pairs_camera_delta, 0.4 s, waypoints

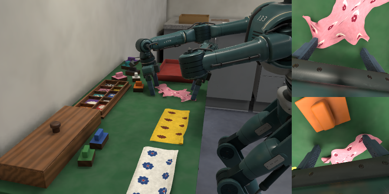R 42 -42 1297, 24 91 35, 19 -40 90, 106. L 217 -21 1249, -25 88 41, 16 -39 91, 107. Base. Camera 490, 0 -92 -40

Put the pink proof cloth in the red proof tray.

R: position x=-5 y=+4 z=+6 rotation rx=-0.5 ry=-0.5 rz=+0.3 grip=+4 | L: position x=+6 y=+5 z=+0 rotation rx=+0.5 ry=+0.4 rz=-0.9 grip=+3 | base forward=+0 left=+0 turn_left=+0.0
